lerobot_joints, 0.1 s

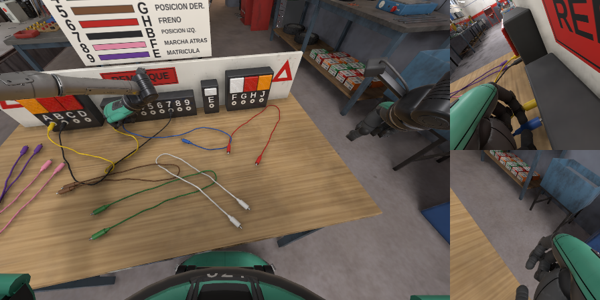R joints 88 93 -82 137 -129 81 -77, 430 -345 140, 20 16 -97, 64 -77 0, 13, tips 17 27 106, 17 67 107, 6 44 74, -9 40 66, -21 39 59. L joints 104 34 -127 72 -113 94 -32, 582 386 32, 16 26 -95, 23 -95 -22, 1, tips 19 -34 106, 20 -56 108, 6 -45 62, -10 -43 55, -22 -42 51. Torso joints 257. Base. Head 0 46. Camera 128 0 453, 61 0 -79, 0 -100 0
{"right_j1.pos": 87.6, "right_j2.pos": 92.6, "right_j3.pos": -81.7, "right_j4.pos": 137.0, "right_j5.pos": -128.9, "right_j6.pos": 80.6, "right_j7.pos": -76.9, "right_grip.pos": 14, "right_thumb_x.pos": 17.1, "right_thumb_y.pos": 27.3, "right_thumb_z.pos": 106.4, "right_index_x.pos": 17.4, "right_index_y.pos": 67.0, "right_index_z.pos": 107.4, "right_middle_x.pos": 6.4, "right_middle_y.pos": 43.8, "right_middle_z.pos": 74.0, "right_ring_x.pos": -9.5, "right_ring_y.pos": 40.0, "right_ring_z.pos": 65.8, "right_little_x.pos": -21.0, "right_little_y.pos": 38.8, "right_little_z.pos": 59.5, "left_j1.pos": 103.8, "left_j2.pos": 33.9, "left_j3.pos": -126.9, "left_j4.pos": 72.3, "left_j5.pos": -113.3, "left_j6.pos": 93.8, "left_j7.pos": -32.0, "left_grip.pos": 1, "left_thumb_x.pos": 18.7, "left_thumb_y.pos": -34.4, "left_thumb_z.pos": 105.9, "left_index_x.pos": 19.6, "left_index_y.pos": -55.8, "left_index_z.pos": 107.7, "left_middle_x.pos": 6.4, "left_middle_y.pos": -44.8, "left_middle_z.pos": 62.3, "left_ring_x.pos": -10.0, "left_ring_y.pos": -43.3, "left_ring_z.pos": 55.4, "left_little_x.pos": -22.4, "left_little_y.pos": -41.5, "left_little_z.pos": 50.9, "t1.pos": 257.1, "forward.pos": 0.0, "left.pos": 0.0, "turn_left.pos": 0.0, "pan.pos": 0.0, "tilt.pos": 45.8}

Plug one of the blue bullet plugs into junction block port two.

{"right_j1.pos": 87.7, "right_j2.pos": 92.6, "right_j3.pos": -81.7, "right_j4.pos": 137.0, "right_j5.pos": -128.9, "right_j6.pos": 80.6, "right_j7.pos": -76.9, "right_grip.pos": 13, "right_thumb_x.pos": 17.0, "right_thumb_y.pos": 27.4, "right_thumb_z.pos": 106.4, "right_index_x.pos": 17.6, "right_index_y.pos": 67.3, "right_index_z.pos": 107.2, "right_middle_x.pos": 6.4, "right_middle_y.pos": 43.9, "right_middle_z.pos": 73.7, "right_ring_x.pos": -9.5, "right_ring_y.pos": 40.0, "right_ring_z.pos": 65.8, "right_little_x.pos": -21.2, "right_little_y.pos": 39.2, "right_little_z.pos": 59.2, "left_j1.pos": 103.3, "left_j2.pos": 33.0, "left_j3.pos": -126.7, "left_j4.pos": 70.2, "left_j5.pos": -113.2, "left_j6.pos": 93.3, "left_j7.pos": -33.0, "left_grip.pos": 0, "left_thumb_x.pos": 19.7, "left_thumb_y.pos": -43.6, "left_thumb_z.pos": 101.8, "left_index_x.pos": 20.4, "left_index_y.pos": -46.7, "left_index_z.pos": 102.6, "left_middle_x.pos": 6.4, "left_middle_y.pos": -44.8, "left_middle_z.pos": 62.2, "left_ring_x.pos": -10.0, "left_ring_y.pos": -43.4, "left_ring_z.pos": 54.9, "left_little_x.pos": -22.0, "left_little_y.pos": -41.5, "left_little_z.pos": 51.0, "t1.pos": 257.1, "forward.pos": 0.2, "left.pos": 0.0, "turn_left.pos": 0.0, "pan.pos": 0.0, "tilt.pos": 45.7}
